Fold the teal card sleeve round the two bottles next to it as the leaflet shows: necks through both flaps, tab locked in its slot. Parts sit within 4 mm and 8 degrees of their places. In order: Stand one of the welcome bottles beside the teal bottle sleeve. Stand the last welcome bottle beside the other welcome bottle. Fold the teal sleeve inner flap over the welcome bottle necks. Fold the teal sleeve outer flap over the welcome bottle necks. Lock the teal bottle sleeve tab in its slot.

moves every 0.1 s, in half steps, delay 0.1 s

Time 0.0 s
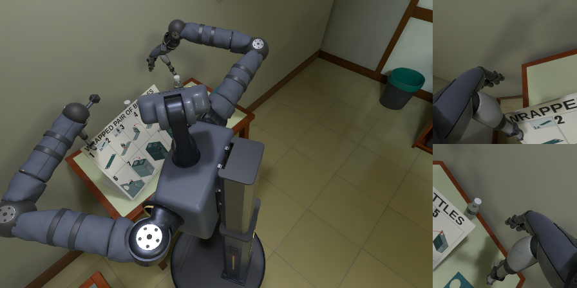C551 R430676498500600500405500532096t515488623i521606624m504606625r487607622l472604602e530641475 L365685402500600500595500467096t515512623i521394624m504394625r487393622l472396602e369650316

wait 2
Ri501500500r500489501l500498501
Ri502500500m501500500r500458494l502476507
Ri502500500m502500500r502437467l506446496
Rm502500500r503450448l507439468
Rl505462455
Rl501489465
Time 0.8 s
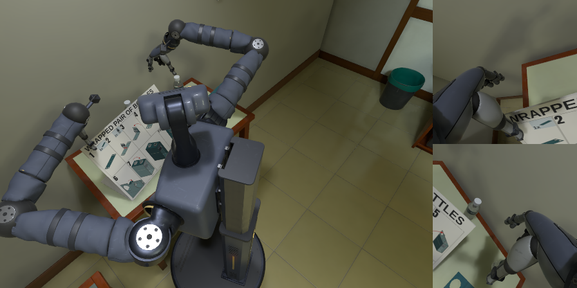C551 R430676498500600500405500532096t515488623i523606624m506606625r490540580l478541586e530641475 L365685402500600500595500467096t515512623i521394624m504394625r487393622l472396602e369650316

Rl500500486
Rr500501495l501500495
R500496500l501501497 L500496500
R500490500r500500498l501500498e500490500 L500490500e500490500
R500480500r500500499l500501499e500478500 L500480500e500478500
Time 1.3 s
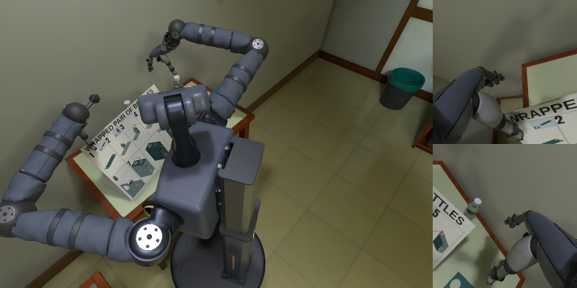C551 R430675498500600500405500532096t515488623i523606624m506606625r490540567l479538561e530640475 L365684402500600500595500467096t515512623i521394624m504394625r487393622l472396602e369649316

R500470498e500468500 L500470498e500470500
R500462498e500464500 L500462498e500464500
R502452500e500460500 L500454500e500458500
R500448500e498458500 L500448500e502454502
R500456500e498460500 L502456500e500458500
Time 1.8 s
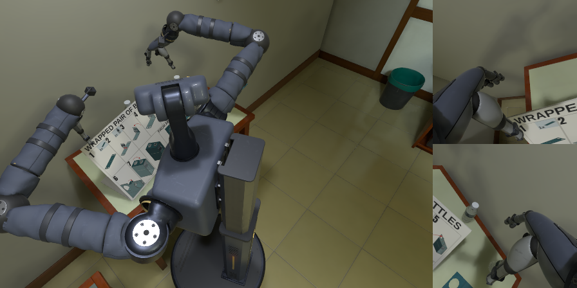C551 R430663498500600500405500532096t515488623i523606624m506606625r490540566l479539560e530630475 L365672402500600500595500467096t515512623i521394624m504394625r487393622l472396602e369638316

R500460500e500460500 L502460500e500460500
R500462500e500460500 L500462500e500462500
R500460500e500462500 L500460500e500462500
R500462500e500462500 L500462500e500462500
R500462500e500462500 L500462500e500462500
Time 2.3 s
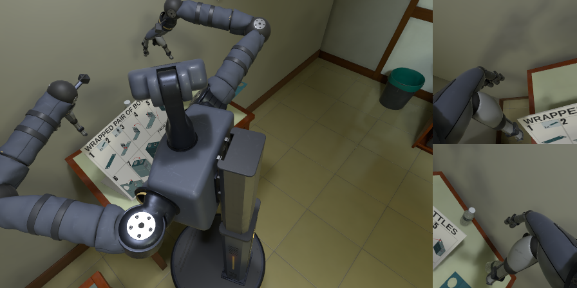C551 R430653498500600500405500532096t515488623i523606624m506606625r490540566l479539560e530619475 L365662402500600500595500467096t515512623i521394624m504394625r487393622l472396602e370627316

R500464500e500462500 L500464498e500462498
R500460498e500462500 L500462498e500462500
R500460498e500462500 L500460500e500462500
R500462500e500462500 L500462500e500462500
R500464500e500462500 L500464500e500462500
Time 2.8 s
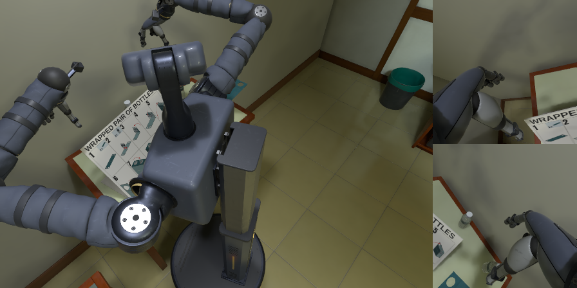C551 R430643498500600500405500532096t515488623i523606624m506606625r490540566l479539560e530609475 L365652402500600500595500467096t515512623i521394624m504394625r487393622l472396602e370617316

R500462500e500462500 L500462500e500462500
R500462500e500462500 L500462500e500464500
R500462500e500462500 L500462498e500464500
R500462500e500462500 L500462498e500462500
R500462500e502462500 L500464500e500462500
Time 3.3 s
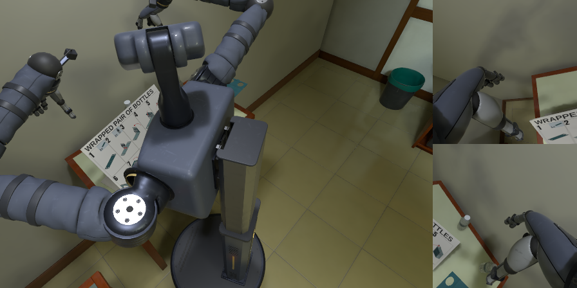C551 R430633498500600500405500532096t515488623i523606624m506606625r490540566l479539560e530598475 L365641402500600500595500467096t515512623i521394624m504394625r487393622l472396602e369607316

R502464498e502462500 L500464500e500462500
R500460498e500462500 L500460500e500460500
R500462500e500462500 L500460500e500462500
R500466500e500462500 L500464500e500464500
R500470500e502464500 L500472500e498466498
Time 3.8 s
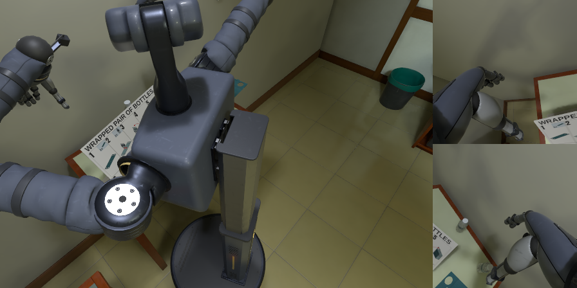C551 R430621498500600500405500532096t515488623i523606624m506606625r490540566l479539560e530588475 L365630402500600500595500467096t515512623i521394624m504394625r487393622l472396602e369596316

R500478500e502470500 L500480498e498474498
L500490498e498490498
Le500496500
hold
hold
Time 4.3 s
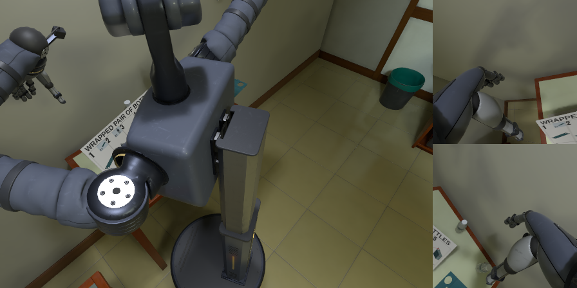C551 R430619498500600500405500532096t515488623i523606624m506606625r490540566l479539560e530584475 L365628402500600500595500467096t515512623i521394624m504394625r487393622l472396602e369593316

hold
R491516493500494500500t500505501i500491501m500494500
R480536487500488500500t500512501i500485501m500488500
R467558483500482500500t500512501i501486500m500488500 L500500500
R458574478500478500500t500513500i501489500m500488500
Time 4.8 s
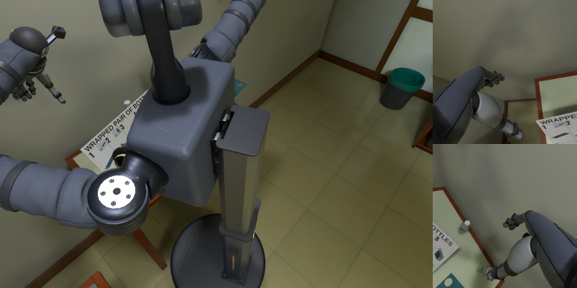C551 R425628495500600500403500522077t515500624i524590625m506594625r490540566l479539560e528587478 L365627402500600500595500467096t515512623i521394624m504394625r487393622l472396602e369592315

R452586475500474500500t500512500i500495500m500488500
R451590473500472500500t500511500i500494500m500489500
R451590473500472502500t500505500i500495500m500495500
R449588473500472502500t500502500i500498500
R450590477500472500500t500511499i499495500m500495499r500500498l500500498
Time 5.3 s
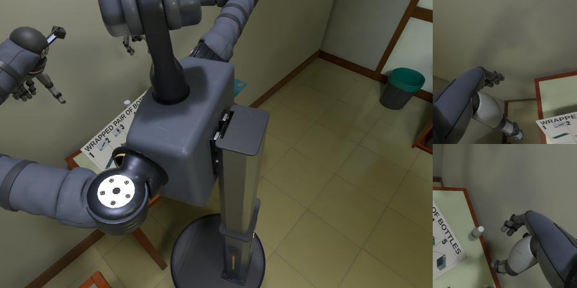C551 R413651489500600500400500499057t515511624i524582625m506583625r490540566l479539560e516601489 L365627402500600500595500467096t515512623i521394624m504394625r487393622l472396602e369592315

R449590482500470500500t500502500i500498500m500498500r500500499l500500499
R446590488500470502500t500509499i500494499m500494499r500500498l500500498
R444590494500472502500t500496500i500501500m500501500r500500501l500500501
R445590498502474500500t500496500
R445590500502472500500
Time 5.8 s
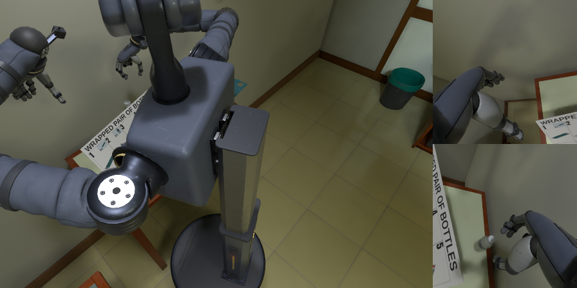C551 R398676486500600500404500472050t515515624i523580625m506580625r490540566l479539559e499627494 L365628402500600500595500467096t515512623i521394624m504394625r487393622l472396602e369592315

R444588503500472502500
R444588503500472502500
R448582504502474500500
R454576503502476500500
R464556502502482502500
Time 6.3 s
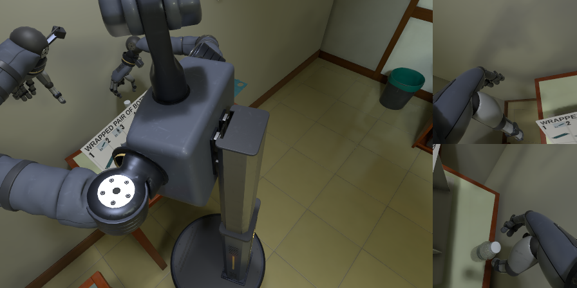C551 R383699487500600500415500448053t515513624i523581625m506581625r490540566l479539560e479648489 L365628402500600500595500467096t515512623i521394624m504394625r487393622l472396602e369592316

R476538500500488502500
R490516502
R498504500
R500498500502500500500
hold
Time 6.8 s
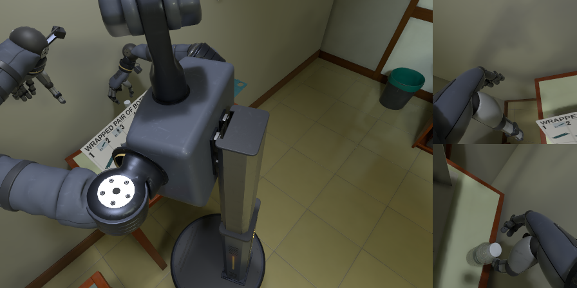C551 R380705487500600500418500443053t515513624i523581625m506581625r490540566l479539560e475651487 L365627402500600500595500467096t515512623i521394624m504394625r487393622l472396602e369592316

hold
R500516502
R503532506t500505500i500496500m500496500
R503536504i500495500
R502530502i500495500m500496500
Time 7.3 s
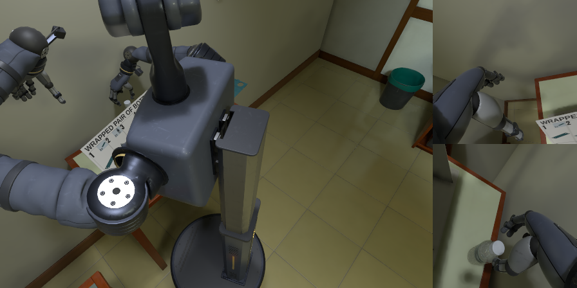C551 R380710488500600500418500443047t515516624i523578625m506578625r490540566l479539560e474653486 L365627402500600500595500467096t515512623i521394624m504394625r487393622l472396602e369592315

R500516498t500503500i500499500m500499500
Rt500508499i500497499m500497499r500500498l500500498
Rt500502500i500498500m500499500r499500500l501500500
Rt500506500i500496500m500496500r500500498l500500499
Rt500502501i500497501m500497501r500500501l500500501
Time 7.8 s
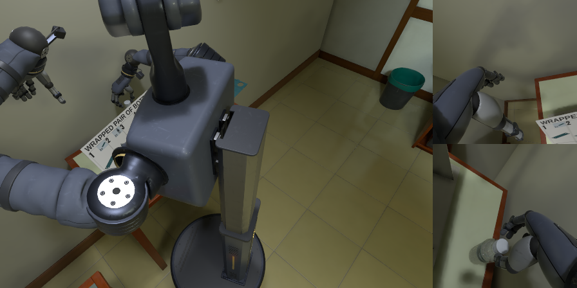C551 R380712488500600500418500443037t515522624i523574625m506575625r490540565l479539559e474654486 L365627402500600500595500467096t515512623i521394624m504394625r487393622l472396602e369592315

Ri500496500m500496500
R500500500t500503500i500495500m500496500
Rt500505500i500495500m500496500
Ri500495500m500496501
Rt500501500i500495500m500496500
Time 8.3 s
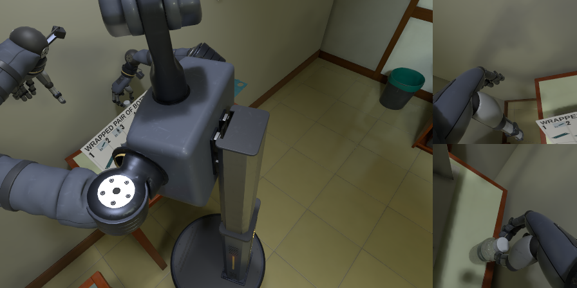C551 R380712488500600500418500443026t515526625i523567626m506568625r490540566l478539560e474654486 L365627402500600500595500467096t515512623i521394624m504394625r487393622l472396602e369592315

Rt500499500i500499500m500495500
Rm500495500
Rm500495500
Rt500507498i500496499m500499499
Rt501514497i500493498m500497498r500500498l501501498
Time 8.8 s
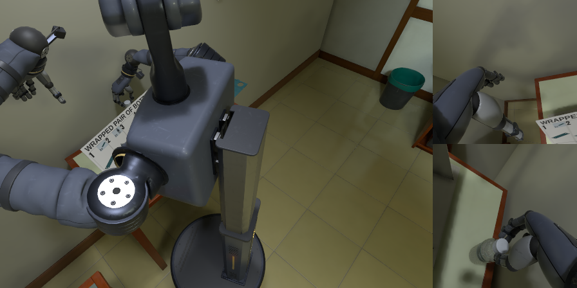C551 R380712488500600500418500443025t515524625i523565625m506564626r490540566l478539560e474654486 L365627402500600500595500467096t515512623i521394624m504394625r487393622l472396602e369592315

Rt501520495i499491498m500494497r500500497
Rt501516496i499492498l501500497
Rt501512497i499493498m500495498r500500497l500500498
Rr500500497l500500498
Rr500500497l500500498
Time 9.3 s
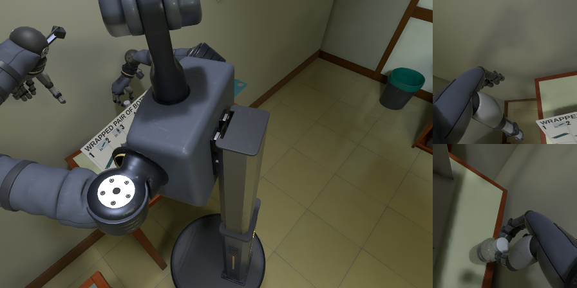C551 R380712488500600500418500443023t515526624i524564625m506564625r490540562l479540556e474654486 L365627402500600500595500467096t515512623i521394624m504394625r487393622l472396602e369592315

Rr500500497l501501498
hold
Rr500501497l500501498
Re501510494
Re500524486
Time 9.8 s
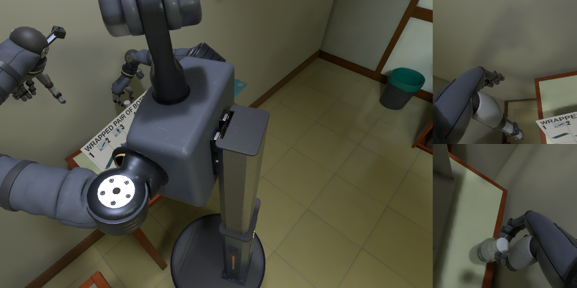C551 R380712488500600500418500443023t515526624i524564625m506564625r490541558l479541553e474655485 L365627402500600500595500467096t515512623i521394624m504394625r487393622l472396602e369592315

Rt502513497r499501499l500501498e497532480
Re495534479
Re494534477
Rr500501499e492534475
hold
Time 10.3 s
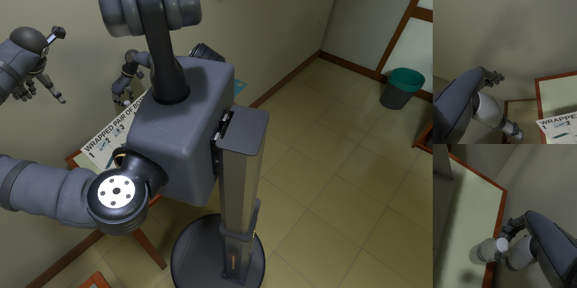C551 R380712488500600500418500443023t515526624i524564625m506564625r490542556l478542551e472664479 L365628402500600500595500467096t515512623i521394624m504394625r487393622l472396602e369593315

hold
R502480502
R509460505
R528448512i498493498r500501500
R550444521
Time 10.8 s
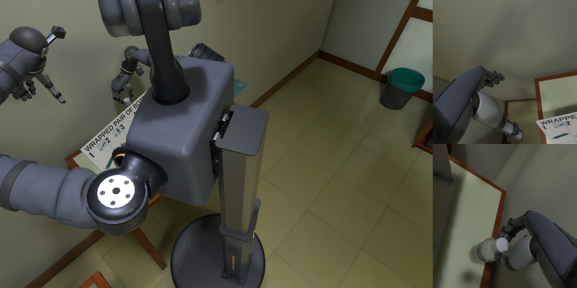C551 R384704490500600500418500443023t515526624i524565625m506564625r490543556l478542551e475662481 L365628402500600500595500467096t515512623i521394624m504394625r487393622l472396602e369593316

R565444528t502514497i498492498m500494498e558476521
R572444531t502516496
R574444531t502518495i499490497m500493497
R574444533
R574444531t501517495
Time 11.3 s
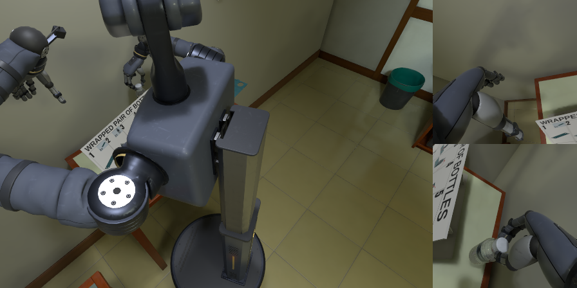C551 R402691498500600500418500443022t516527624i524565625m506564625r490543556l478542551e493653487 L365627402500600500595500467096t515512623i521394624m504394625r487393622l472396602e369593316

R574444531
R574444531
R576446533
R578454534
R581466536
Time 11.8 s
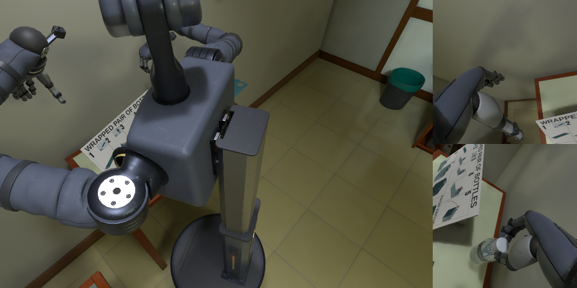C551 R423676507499600501418500443022t516527624i524565625m506564625r490543556l478542551e509642488 L365627402500600500595500467096t515512623i521394624m504394625r487393622l472396602e369593315

R584488535
R585510537
R583532538
R579546536
R576556533
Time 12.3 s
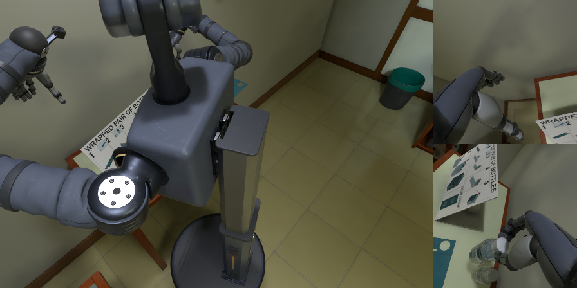C551 R445680517499600500418499443022t516527624i524565625m506564625r490543556l478542551e518650481 L365627402500600500595500467096t515512623i521394624m504394625r487393622l472396602e369593315

R574558531
R574556531
R574554531
R574554531
R572554531
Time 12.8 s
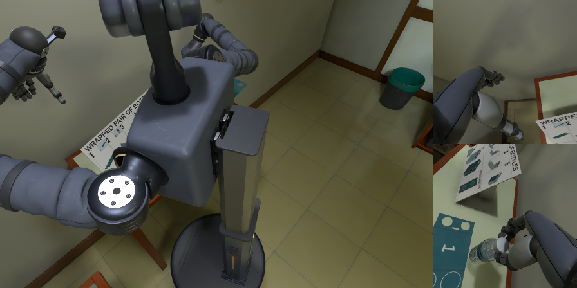C551 R465696525500600500418500443022t516527624i524565625m506564625r490543556l478542551e522655476 L365627402500600500595500467096t515512623i521394624m504394625r487393622l472396602e369593315

R567550530
R563546529
R550536521
R534522513
R517510507
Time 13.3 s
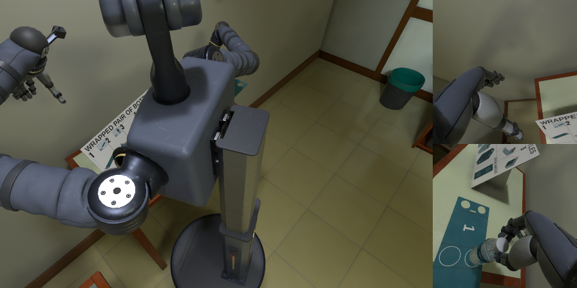C551 R481708532500600500417500443022t516527624i524565625m506564625r490543556l478542551e523655476 L365627402500600500595500467096t515512623i521394624m504394625r487393622l472396602e369593315

hold
hold
hold
Rt500516495
hold
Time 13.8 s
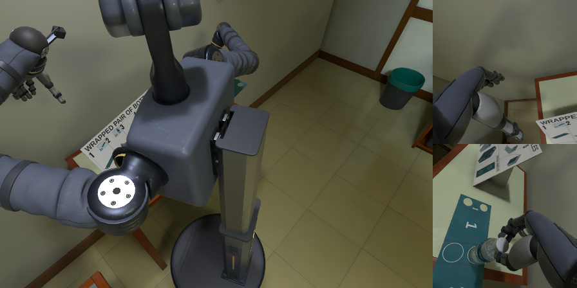C551 R481708532500600500418500443022t516527624i524565625m506564625r490543556l478542551e523654476 L365628402500600500595500467096t515512623i521394624m504394625r487393622l472396602e369593316

hold
hold
hold
hold
hold
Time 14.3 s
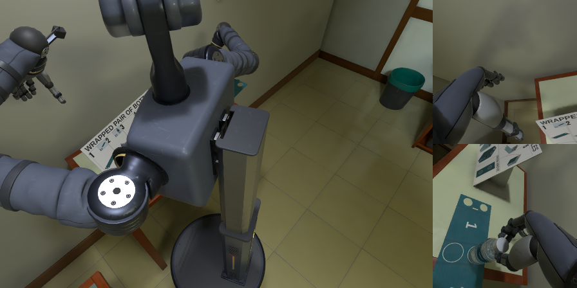C551 R481708532500600500418500443022t515527624i524565625m506564625r490543556l478542551e523654476 L365628402500600500595500467096t515512623i521394624m504394625r487393622l472396602e369593316

hold
hold
R500500498
R497504496
R497506496
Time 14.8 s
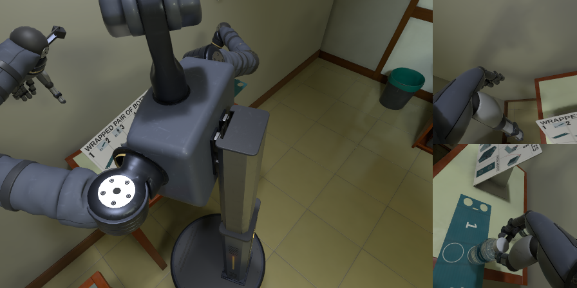C551 R481709532500600500418500443022t515527624i524565625m506564625r490543556l478542551e522655476 L365627402500600500595500467096t515512623i521394624m504394625r487393622l472396602e369593316

R500506498
R500506498
R499506496
R500506498
R500504498
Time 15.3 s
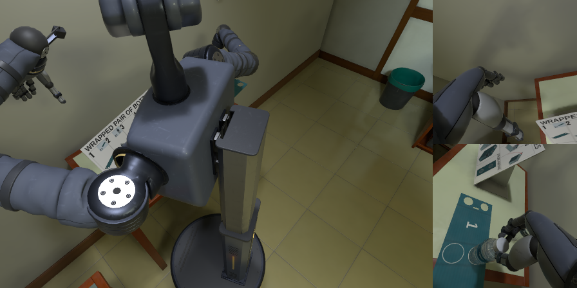C551 R481711532500600500418500443022t515527624i524565625m506564625r490543556l478542551e522656475 L365627402500600500595500467096t515512623i521394624m504394625r487393622l472396602e369593316

R500502498
R500502498
hold
hold
R500502500t502513497i499492498m500495498
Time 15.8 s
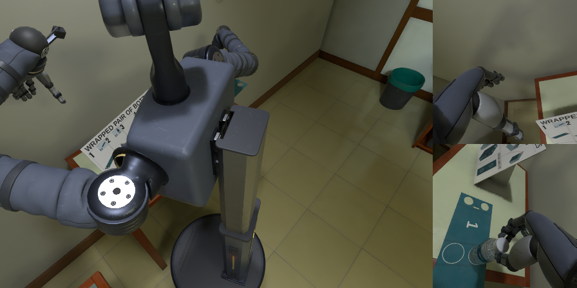C551 R481711532500600500418500443022t515527624i524564625m506564625r490543556l478542551e522656475 L365627402500600500595500467096t515512623i521394624m504394625r487393622l472396602e369593316

Rt501504499i500497499m500498499
Rt500499500i500501500m500501500
Rt500498500i500502500m500502500
Rt500498500i500504500m500504500
Rt500497500i500505500m500504500
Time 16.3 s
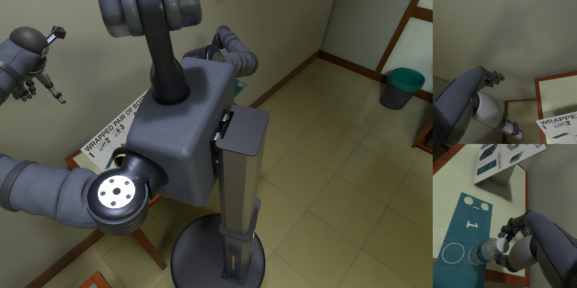C551 R481712532500600500418500443028t515524624i524567625m506566625r490543556l478542551e522656475 L365628402500600500595500467096t515512623i521394624m504394625r487393622l472396602e369593316

Rt500488500i500513500m500513500r500498503l500498504
Rt500486500i500513500m500513500r500497504l500499503
Rt500492500r500498507l501498506
Rl500500503
Rt500501500i499501500r500500504l500500503
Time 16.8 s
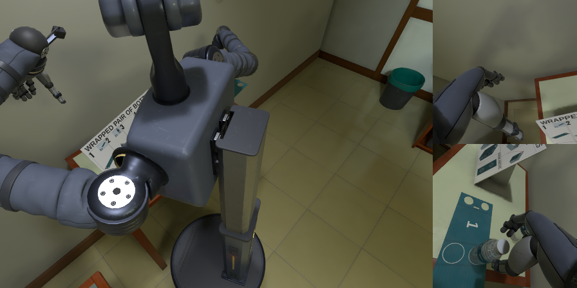C551 R481712532500600500418500443054t515511624i524581625m506581625r490540563l478540556e522656475 L365627402500600500595500467096t515512623i521394624m504394625r487393622l472396602e369593316

Rr500500502l500500502
Rr500500502
hold
R500496500r500500501l501500501
R500494500
R500490500l500499501
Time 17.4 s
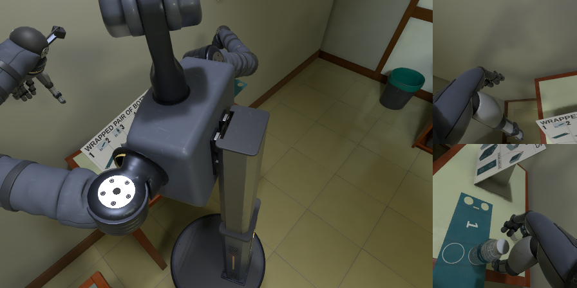C551 R481711532500600500418500443054t515512624i523581625m506581625r490540566l479540559e522656475 L365627402500600500595500467096t515512623i521394624m504394625r487393622l472396602e369593316

R502484498
R502478498
R500472500e509486503
R498470500
R500480500l501500500
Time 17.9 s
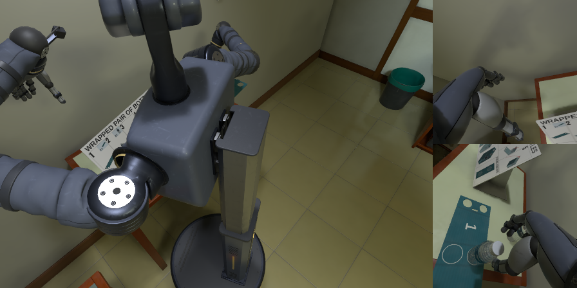C551 R481704532500600500418500443054t515512624i523581625m506581625r490540566l478539560e524653476 L365627402500600500595500467096t515512623i521394624m504394625r487393622l472396602e369592316

hold
hold
hold
B496500502
B485500510
B470499520
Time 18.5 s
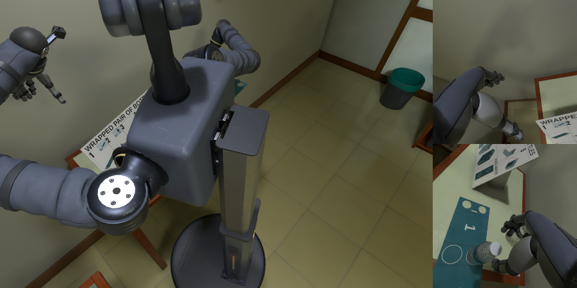C551 R481704532500600500418500443054t515512624i523581625m506581625r490540566l479539560e525653475 L365628401500600500595500468096t515512623i521394624m504394625r487393622l472396602e372593313

R505496495 B457499529
B448498533
L511494492 B444498536
R502500500 B446498535
B453499530
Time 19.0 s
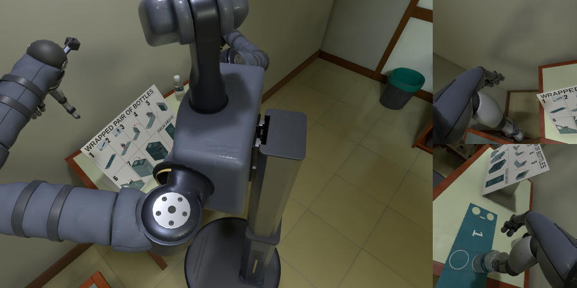C551 R485704522500600500425500434054t515512624i523581625m506581625r490540566l479539560e536653472 L387627378500600500598500479096t515512623i521394624m504394625r487393622l472396602e405593292

B464499523
L493504505 B478500514
R496502501 B492500505
L490504504 B497500504
B494500510
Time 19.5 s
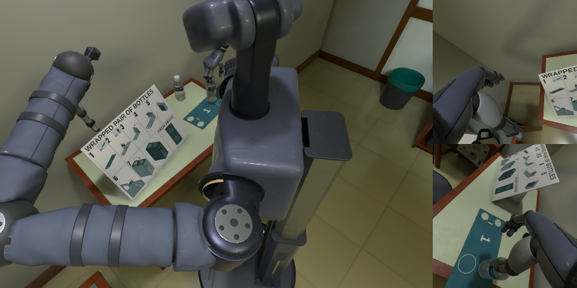C551 R488704518500600500430500429054t515512624i523581625m506581625r490540566l479539560e540653471 L398627369500600500599500486096t515512623i521394624m504394625r487393622l472396602e418593285

B489500518
B484499524
L511494492 B480499529
R502496498 B476499534
B472499539
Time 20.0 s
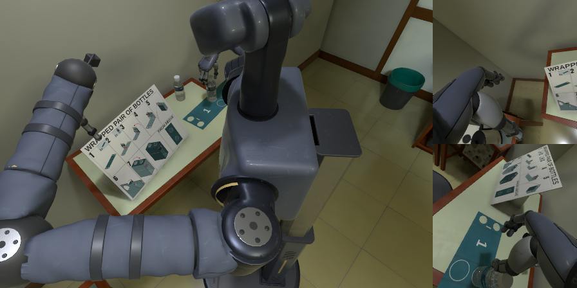C551 R481704514500600500436500423054t515512624i523581625m506581625r490540566l479539560e537653472 L405627358500600500600500494096t515512623i521394624m504394625r487393622l472396602e434593274

B468499545
B465498550
B462498556
R502498498 B458498559
B455497562
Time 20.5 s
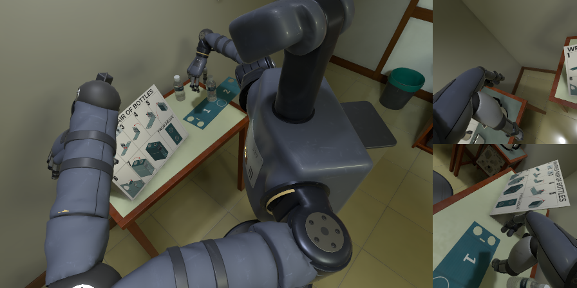C551 R468704502500600500451500413054t515512624i523581625m506581625r490540566l479539560e532653471 L423627334500600500599500513096t515512623i521394624m504394625r487393622l472396602e470593257

R500500500 L502500500 B453497568
B450497571
B448496573
B446496577
B445496578
